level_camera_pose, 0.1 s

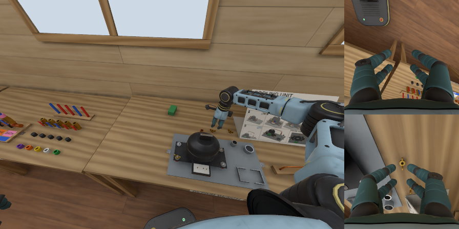R 269 544 445, -1 100 0, 39 1 92, 22, tips 19 -19 131, 19 19 131, -19 19 131, -19 -19 131. L -452 372 11, 0 100 0, -96 0 -29, 40, tips 18 28 131, 19 -28 131, -19 -28 131, -19 28 131. Base. Camera 623, 0 72 70, 100 0 0
R567636361499600500539501592022t500500500i500500500m500500500r500500500 L387593253500600500404500471040t500500500i500500500m500500500r500500500 B500500500

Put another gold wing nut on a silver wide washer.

R567637361499600500539500592022
